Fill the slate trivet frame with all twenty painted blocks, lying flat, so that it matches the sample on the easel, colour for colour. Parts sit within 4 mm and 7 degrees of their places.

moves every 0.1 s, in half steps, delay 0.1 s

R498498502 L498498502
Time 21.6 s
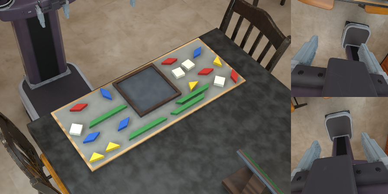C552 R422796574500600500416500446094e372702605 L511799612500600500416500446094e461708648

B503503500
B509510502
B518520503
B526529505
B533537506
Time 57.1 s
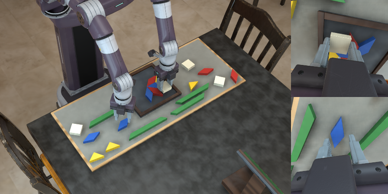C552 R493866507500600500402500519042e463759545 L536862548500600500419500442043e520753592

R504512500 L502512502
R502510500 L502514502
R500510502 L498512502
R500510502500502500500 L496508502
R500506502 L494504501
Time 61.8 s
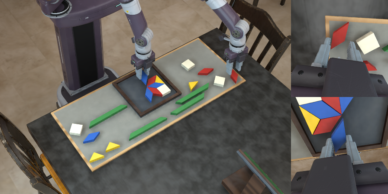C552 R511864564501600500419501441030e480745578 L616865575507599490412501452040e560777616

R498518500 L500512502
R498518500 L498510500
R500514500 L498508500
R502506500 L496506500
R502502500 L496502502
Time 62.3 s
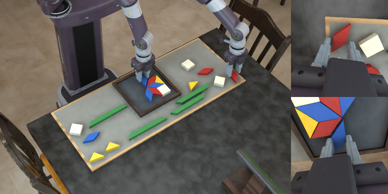C552 R511868564501600500419500441030e481748577 L616868575506599490412501453040e560781616

R500500500 L498500502
R500500500500500500510 L498498502500500498483
R498500500500500500504
L496498500500500500500
hold
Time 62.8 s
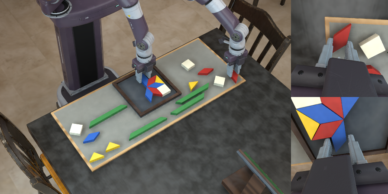C552 R512869564501600500419500441034e482749577 L616870575507599490412502453030e560781616

R498496502 L498494502
R498486502 L496486502
R496476500498502500503 L496474502
R491472491500504500500 L490464499500498500500
R484476479500508500500 L480460498500496500500
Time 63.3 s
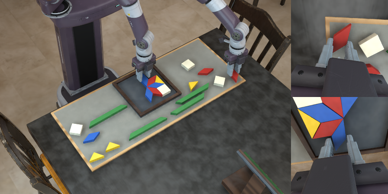C552 R512866564501600499419500441037e481747578 L616867575507599490412501453030e560779616

R471486461500516500500 L452460494502490500500
R460494445500524500504 L425464490502482500500
R446498427500530500500 L393476485502476502500
R437498414500534500500 L371488483502472502500
R435498408500538500500 L363496481502470502500
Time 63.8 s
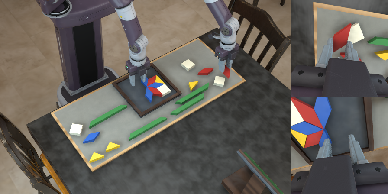C552 R504863552501600500410500456041e475744570 L601859573509599491418502442030e553760613

R436498406498538500500 L363498481500468502500
R433498408498538502500 L363498481500468504500
R433498408498538502500 L363498481500468502500
R434498406498538500500 L363498481502468502500
R434498406500538500500 L363498481502468502500
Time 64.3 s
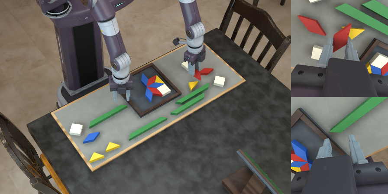C552 R488863528500600500401500489041e463746555 L566859567510599494438501422030e535746605

R434498406500538502500 L363498481500468502500
R433500408498538502500 L365500481500468502500
R435498408498540502500 L365500481500468500500
R437498410498538502500 L367500481500470500500
R441500419498534500500 L379502482498472500500
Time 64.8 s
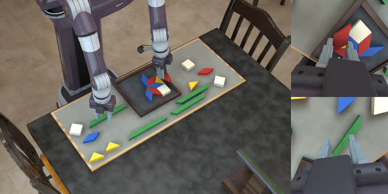C552 R473863505500600501402500520041e451752542 L534859561511599497461502408030e513743598

R448502429498530500500 L395504485498476502500
R462504447498522502500 L419508489500482502500
R475508464498516502500 L444510493500486502500
R488510481 L470512497
R497508492498504500500 L486510499
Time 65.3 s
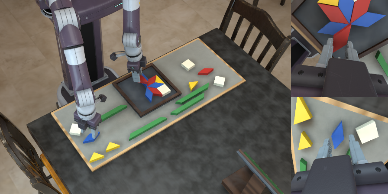C552 R460864487500600501411500545041e443760534 L507860557513599499481502402030e497745595

R500506500 L496506502500498500500
R500500500
R500498502
hold
hold
hold
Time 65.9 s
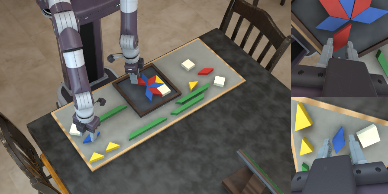C552 R459867484500600500412500548041e442762533 L504862556512599499484501401030e496746594

L502500502
R504496504 L504500504
hold
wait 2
R502502502 L502504500
R504508500 L502510500
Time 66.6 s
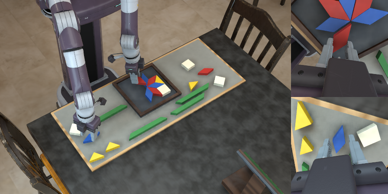C552 R460866485500600500412500548041e442762534 L505862556512599499484501401030e496746594

R504512500 L502516500
R504512502 L502518500498500500500
R502510502 L502518502
R500508502 L502512504
R500504502 L502508504
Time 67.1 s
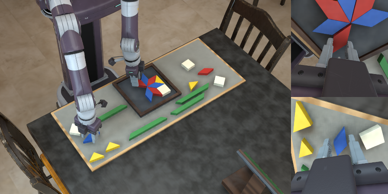C552 R460870484500600500412500548041e443765533 L505867556512599499484501401030e497750593

R500502502 L504504504
hold
R502498502498500500482 L502500504500500500510
R502498502 L500502504500500500504
hold
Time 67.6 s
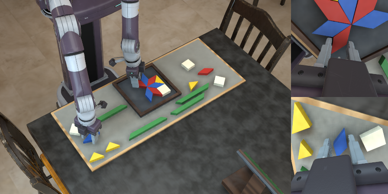C552 R460871484500600500412500548031e443766533 L506868556512599499484501401040e497751593

R500498504 L500498502
R500496504 L500496502
R500486504500500500504 L500486502
R500474504 L504476504500500500503
R503466506500502502500 L513470507
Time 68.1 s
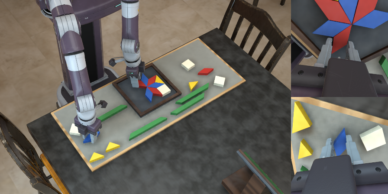C552 R460870484501600499412501548030e443765533 L506867556512599499484501401034e497750593

R509460515 L527470510500498502500
R523460534500506500500 L551480514
R539464557502512500500 L574492522500496504504
R557478581502516500500 L598498528500494504500
R568490596502518500500 L616498534500494504500
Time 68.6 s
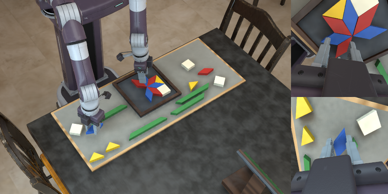C552 R465861491500600499415500552030e446755537 L516862559510599499486501401041e504745596

R572498604500520500500 L624498534500494504500
R572498604500520500500 L624498534500494504500
R572498604502520500500 L624498534500492504500
R572498604502520498500 L623500536502492504500
R572500604502520498500 L623500536502494504500
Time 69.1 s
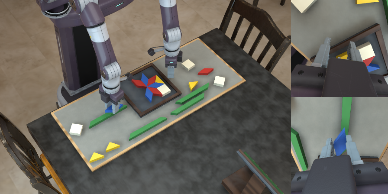C552 R483860517499600499425500567030e459746550 L547862568505600499492500400041e526746602

R570500604502520498500 L622500534502494504500
R564502596502518500500 L612500531500494504500
R555504581500516500500 L596502528500494502500
R541506562500512498500 L573506520500496500500
R529508543502508498500 L549508514
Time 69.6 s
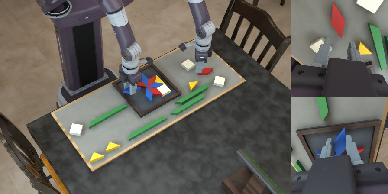C552 R500860542499600499438500578030e471744565 L577863577500600500497500400041e545752610

R514512523 L526510506500498500500
R505512510 L512510501
R500508504500502498500
L498500502500500498500
L496498502
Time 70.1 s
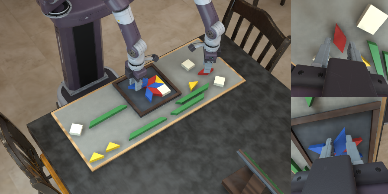C552 R504863548499600500441500580030e474746568 L585865579499600500498500400041e549757611

hold
R498498500
hold
R498498498 L496498500
R496500498 L496496498
hold
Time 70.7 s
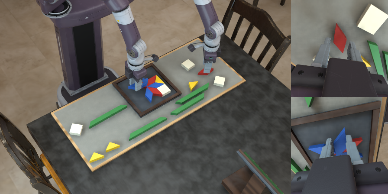C552 R504863548500600500441500581030e474746568 L585865579500600500498500400041e549757611

hold
hold
R496500500 L498504502
R496504498 L500510502
R498512498 L500514500
R498518500 L498514500
